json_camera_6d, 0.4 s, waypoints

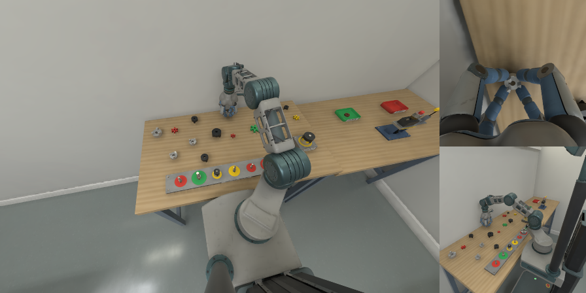R 51 -216 941, 0 56 83, -63 64 -43, 25, tips 0 -23 156, 22 0 156, 0 22 156, -22 0 156. Base. Head -12 56. Camera 686, 0 -56 -83
{"arm": {"position": [0.051, -0.216, 0.941], "rotation": [0.773, 0.526, -0.354, -0.634, 0.641, -0.431], "gripper": 0.025, "thumb": [0.000, -0.023, 0.156], "index": [0.022, 0.000, 0.156], "middle": [0.000, 0.022, 0.156], "ring": [-0.022, 0.000, 0.156]}, "base": [0.000, 0.000, 0.000], "head": [-0.215, 0.979]}

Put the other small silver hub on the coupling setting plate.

{"arm": {"position": [0.063, -0.211, 0.880], "rotation": [0.543, 0.697, -0.467, -0.840, 0.452, -0.302], "gripper": 0.011, "thumb": [0.000, -0.018, 0.154], "index": [0.013, 0.000, 0.152], "middle": [0.000, 0.012, 0.152], "ring": [-0.012, 0.000, 0.152]}, "base": [0.000, 0.000, 0.000], "head": [-0.212, 0.976]}
